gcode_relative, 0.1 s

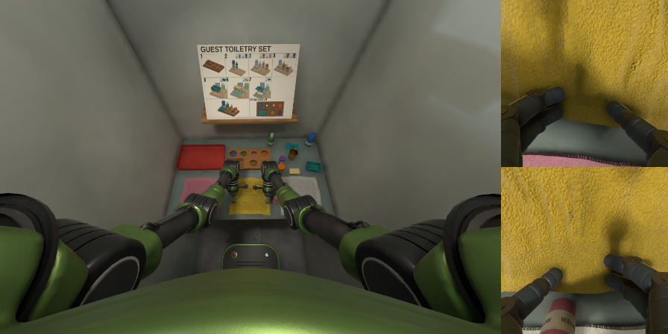R 459 -97 819, 0 0 -100, 100 2 0, 45, tips 0 -33 146, 12 29 146, -12 29 146. L 464 99 819, 0 0 -100, -100 -2 0, 45, tips 0 32 145, 12 -30 146, -12 -30 146. Base. Head 0 60. Camera 99 0 1808, 50 0 -87, 0 -100 0

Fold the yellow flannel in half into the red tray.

T1 G91 G1 X0.0 Y0.0 Z0.0 A0.0 B0.0 C0.0 S25.3
T1 M100 (thumb) 0.0 5.4 -1.3
T1 M100 (index) 0.0 -3.7 -0.9
T1 M100 (middle) 0.0 -3.7 -0.9
T2 G91 G1 X0.0 Y0.0 Z0.0 A0.0 B0.0 C0.0 S26.2
T2 M100 (thumb) 0.0 -5.1 -2.0
T2 M100 (index) 0.0 4.5 -1.1
T2 M100 (middle) 0.0 4.5 -1.1
